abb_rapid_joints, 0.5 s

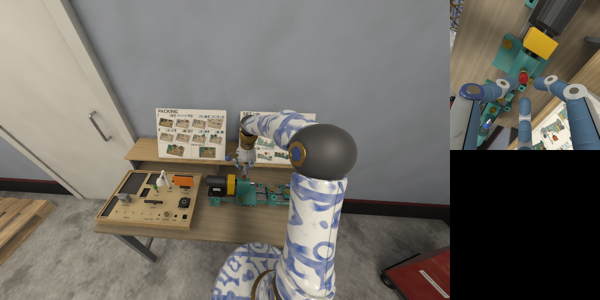R joints 0 22 16 99 -7 60 17, 506 97 258, 0 0 -100, 100 1 0, 28, tips 0 -22 147, 19 11 147, -19 11 146. Torso joints 581. Base. Head 4 42. Camera 23 156 812, 74 5 -67, 7 -100 0
MoveAbsJ [0.0,22.2,15.6,98.7,-6.7,59.8,17.1], vmax, fine, tool0;
g_MoveTo 27.8;
Set_thumb [0.0,-21.9,146.6];
Set_index [18.6,11.0,146.6];
Set_middle [-19.2,11.0,146.4];
Set_torso [581.1];
Set_base [0.0,0.0,0.0];
Set_head [3.9,42.0];

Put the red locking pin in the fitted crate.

MoveAbsJ [0.1,22.5,15.4,99.0,-6.8,59.1,17.3], vmax, fine, tool0;
Set_thumb [0.0,-21.2,146.5];
Set_index [18.7,11.2,147.0];
Set_middle [-19.3,10.9,146.4];
